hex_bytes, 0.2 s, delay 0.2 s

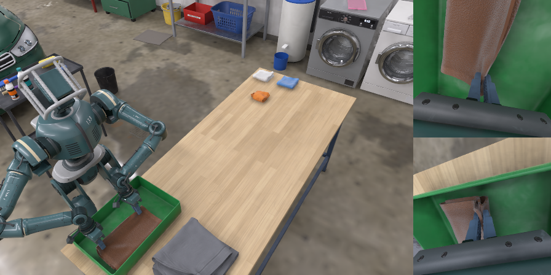R -535 1296 653, 21 96 -16, -78 27 57, 7. L -397 1296 831, 25 95 -19, -77 31 56, 8. Base. Camera 1350, -3 69 72, 100 4 0

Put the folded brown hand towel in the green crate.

807861824815800800F5F7F885B82181E8027FFF36800800800
